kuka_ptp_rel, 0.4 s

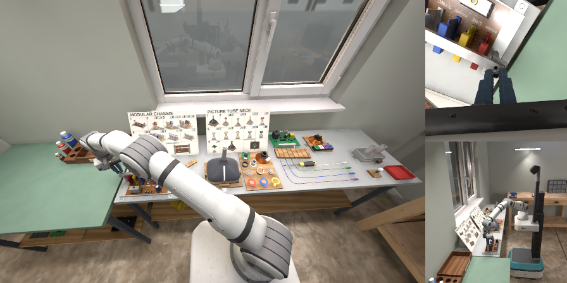R joints -59 62 52 0 65 -155, 439 620 122, 0 1 -100, -55 84 0, 8. Torso joints 479. Base. Camera 4 146 771, 69 -4 -72, -5 -100 0

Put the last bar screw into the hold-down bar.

PTP_REL {A1 0.01, A2 0.56, A3 0.05, A4 0.00, A5 -0.60, A6 -0.01}
GRIP(0.0)
